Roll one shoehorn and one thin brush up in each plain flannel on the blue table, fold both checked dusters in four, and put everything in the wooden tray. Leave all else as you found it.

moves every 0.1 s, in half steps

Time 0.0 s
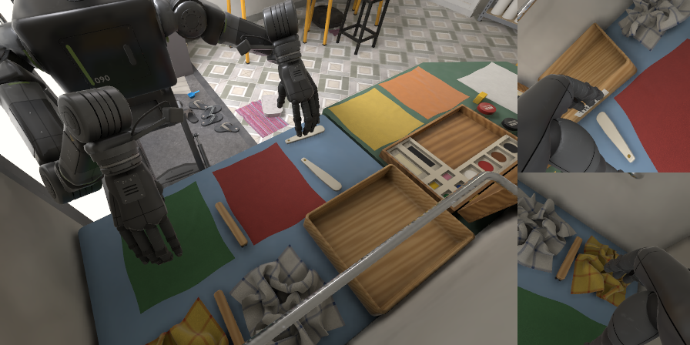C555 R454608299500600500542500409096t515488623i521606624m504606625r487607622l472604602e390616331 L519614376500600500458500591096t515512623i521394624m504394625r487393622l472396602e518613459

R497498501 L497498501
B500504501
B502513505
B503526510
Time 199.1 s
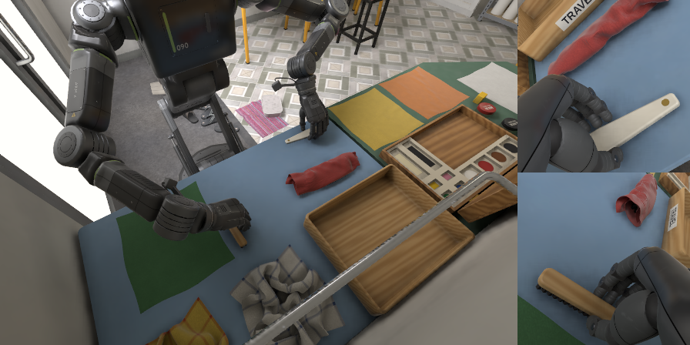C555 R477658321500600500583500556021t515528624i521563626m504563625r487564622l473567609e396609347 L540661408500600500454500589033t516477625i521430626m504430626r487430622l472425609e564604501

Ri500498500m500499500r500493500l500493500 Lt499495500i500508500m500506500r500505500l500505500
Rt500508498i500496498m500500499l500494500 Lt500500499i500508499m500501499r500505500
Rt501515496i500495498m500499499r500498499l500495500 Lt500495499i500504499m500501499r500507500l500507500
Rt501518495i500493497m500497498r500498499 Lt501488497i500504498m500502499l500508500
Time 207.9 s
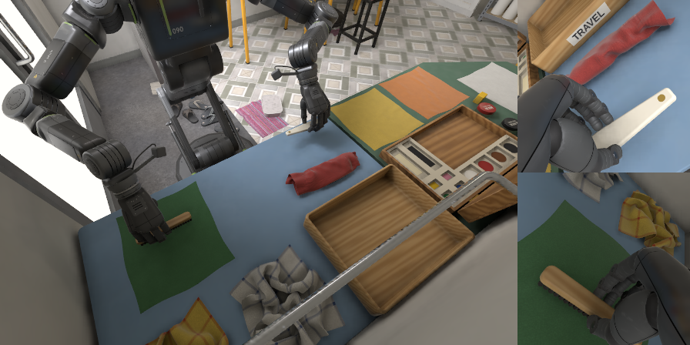C555 R433653316500600500556500417018t515529625i521561626m504561625r488560622l473558609e353604378 L539651407500600500456500590025t516474625i521435626m504434625r487438621l472438609e557610503

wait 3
R501498503
hold
hold
R499496502t501515495 Lt500484496
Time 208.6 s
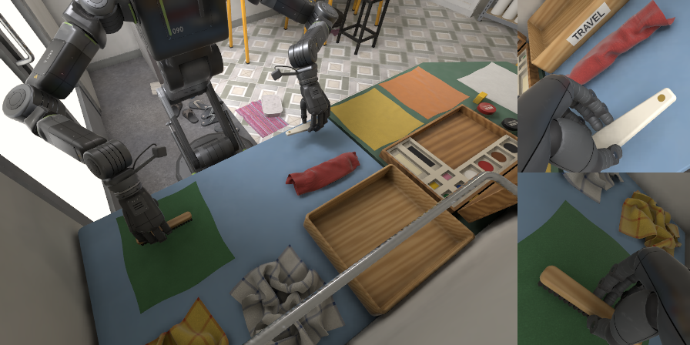C555 R434653316500600500556500417018t515529625i521561626m504561625r488560622l473558609e353604378 L539651407500600500456500590025t516474625i521435626m504434625r487438621l472438609e557610503

hold
hold
R499504502
R499510502
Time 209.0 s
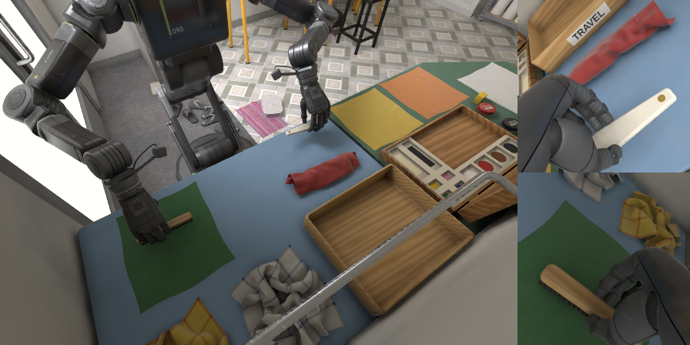C555 R434654316500600500556500417017t516529624i521562626m504561625r488560622l473558609e353604378 L539651407500600500456500590025t516474625i521435626m504434625r487438621l472438609e557610503

R499514504
R499512504
R499514504
R499514504
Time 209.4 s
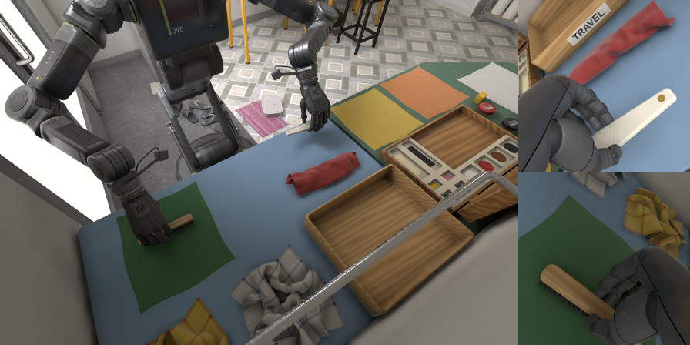C555 R434657316500600500557500418017t516529624i521562626m504561625r488559622l473558609e353605379 L539651407500600500456500590025t516474625i521435626m504434625r487438621l472438609e557610503

hold
hold
hold
Rt500507499i500496499m500499500r500498499
Rt500501500i500499500m500499500r500499500
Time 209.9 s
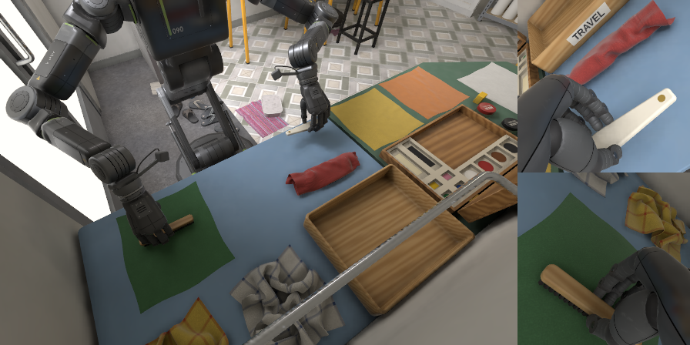C555 R434658316500600500557500417018t516529624i521562626m504561625r488559622l473558609e353606379 L539651407500600500456500590025t516474625i521435626m504434625r487438621l472438609e557610503

Rt500499500i500501500m500501500r500501500l500501500 Lt499485496
Rt500499500i500502500m500502500r500502500l500502500
Rt500499500i500503500m500503500r500503500l500503500
Rt500498500i500503500m500503500r500504500l500504500
